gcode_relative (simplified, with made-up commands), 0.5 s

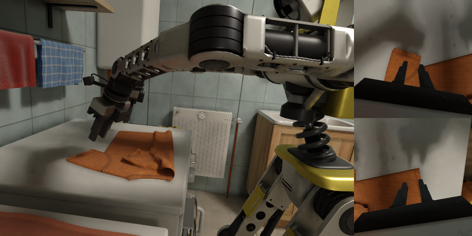R 577 -226 916, 19 2 -98, 6 -100 0, 29. L 613 9 917, 41 -18 -90, -40 -92 0, 29. Base. Camera 412 627 1120, -4 -98 -22, -100 2 8

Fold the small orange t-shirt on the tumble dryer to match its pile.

T1 G91 G1 X25.1 Y-1.6 Z-38.3 A-0.5 B3.8 C-0.2 S29.0
T2 G91 G1 X39.6 Y2.5 Z-38.2 A0.2 B0.5 C-4.5 S29.3
